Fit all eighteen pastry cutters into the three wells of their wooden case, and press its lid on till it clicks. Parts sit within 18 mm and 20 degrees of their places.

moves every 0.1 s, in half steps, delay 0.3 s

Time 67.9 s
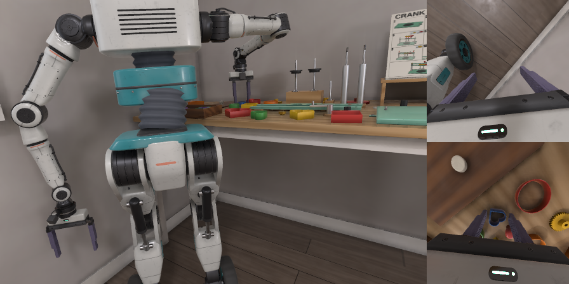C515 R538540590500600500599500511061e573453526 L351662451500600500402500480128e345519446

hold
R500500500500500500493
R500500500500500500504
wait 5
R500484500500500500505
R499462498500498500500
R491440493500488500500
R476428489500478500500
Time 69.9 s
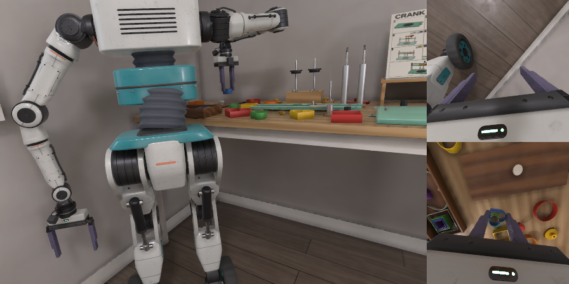C515 R515520578501600501582499558047e572447527 L351662451500600500402500480128e346519446

R408500452498446501500
R408500452498446501500
R408500452499448503500e440480549
R410502451499448503500e432480549
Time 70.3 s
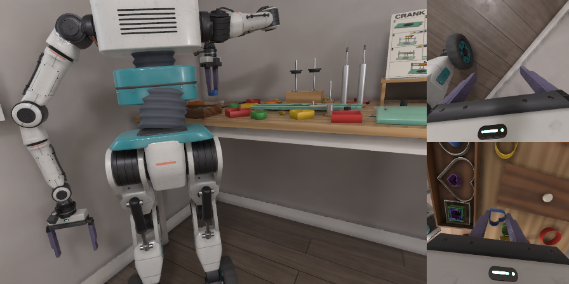C515 R495520567500600500552499585047e565444536 L351661451500600500402500480128e345519446

R411504453501448502500e423484548
R414506456500452500500
R427512461498458501500
R442520470499466503500
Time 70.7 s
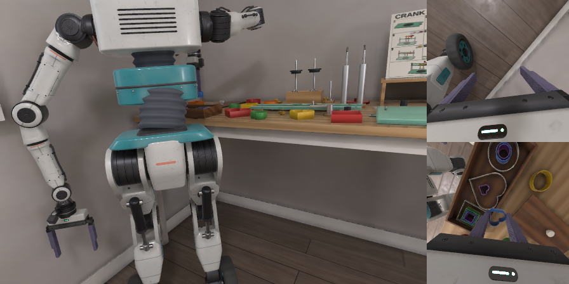C515 R475520556500600500514500599047e551440547 L351662451500600500402500480128e345519446

R462524481499476503500
R479522492501486502500
R492516497
R499510498
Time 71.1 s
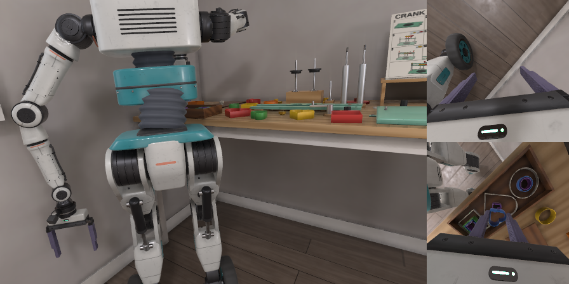C515 R462523549500600500487500599047e534439556 L351662451500600500402500480128e345519446

hold
hold
hold
R501512502
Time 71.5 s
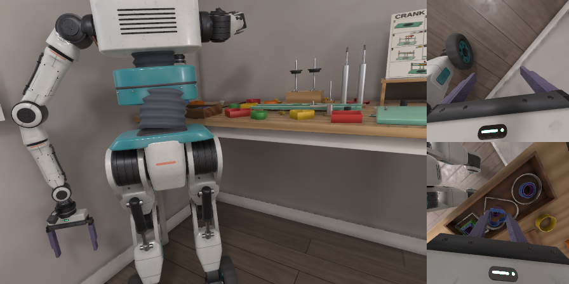C515 R459526548500600500480500598047e531441557 L351661451500600500402500480128e345519446

R499524503499502498500
R498526501
R500518500
R500518500
R500520500
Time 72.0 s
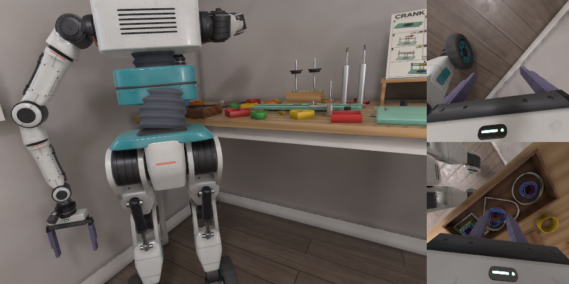C515 R459529548500600500481500598047e531443558 L351661451500600500402500480128e345519446

R500520500
R500518500
R500516500
R500512500e498498501
